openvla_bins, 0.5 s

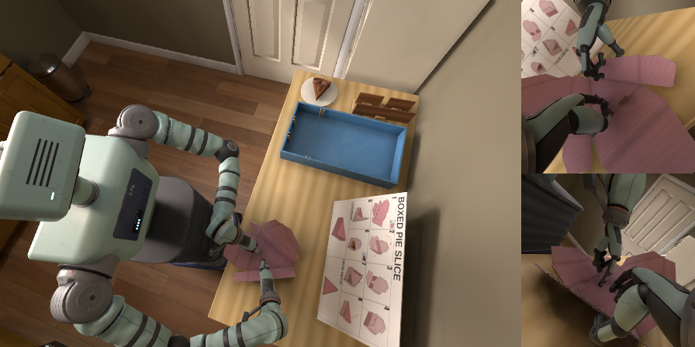R 10 351 874, -5 10 99, -1 -99 10, 25, tips 13 12 91, 13 64 91, 5 37 62. L -49 270 924, -7 31 95, -95 -31 3, 0, tips 27 -66 79, 24 -94 101, 4 -34 54. Base. Camera 971, -6 -34 -94

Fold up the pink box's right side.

129 125 124 128 128 128 71 129 128 128 128 129 129 128 128 129 128 128 128 128 128 128 0 128 128 128 128 128 128 128 128 128 128 128 128
